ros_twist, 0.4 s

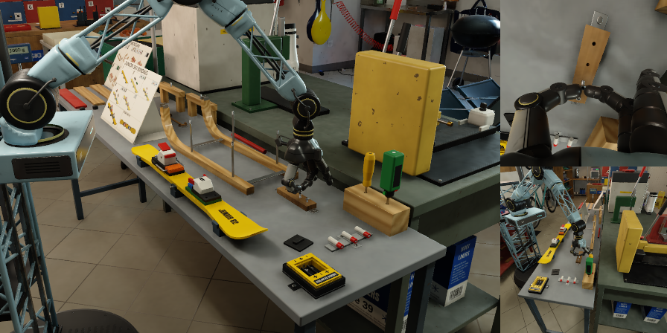R 799 19 44, 0 0 -100, 80 59 0, 3, tips 0 -16 158, 30 106 171, 0 11 160, -30 110 169. Base. Camera 432 -1310 722, 14 91 -40, 99 -16 0

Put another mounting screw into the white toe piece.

twist: {linear: {x: 0.001, y: 0.000, z: 0.018}, angular: {x: 0.00, y: 0.00, z: 0.00}}
gripper: {position: 0.000}
thumb: {thumb_x: 0.000, thumb_y: 0.000, thumb_z: 0.000}
index: {index_x: 0.000, index_y: 0.000, index_z: 0.000}
middle: {middle_x: 0.000, middle_y: 0.000, middle_z: 0.000}
ring: {ring_x: 0.000, ring_y: -0.015, ring_z: 0.007}
cmd_vel: {linear: {x: 0.000, y: 0.000}, angular: {z: 0.000}}
